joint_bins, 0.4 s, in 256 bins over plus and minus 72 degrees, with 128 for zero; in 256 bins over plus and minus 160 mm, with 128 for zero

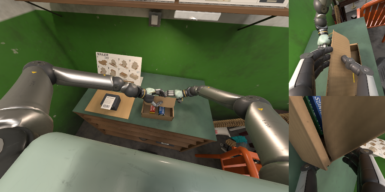R joints 70 24 -118 48 -11 57 64, 613 -72 848, -11 84 -54, 20 55 81, 26, tips 0 -23 144, 23 21 147, 0 21 146, -23 22 146. L joints 80 46 -108 118 -15 -12 135, 497 -25 997, 30 -75 -59, -91 -4 -41, 26, tips 0 20 142, 23 -19 144, 0 -24 146, -23 -25 145. Torso joints 816. Base. Head 11 54. Camera 125 14 1532, 57 12 -81, 20 -98 0

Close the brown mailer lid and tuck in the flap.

128 128 128 129 128 128 128 53 128 128 128 128 128 128 128 128 128 128 128 128 98 127 114 131 190 109 49 18 128 137 133 128 125 130 128 125 129 128 124 130 127 128 128 128 128 128
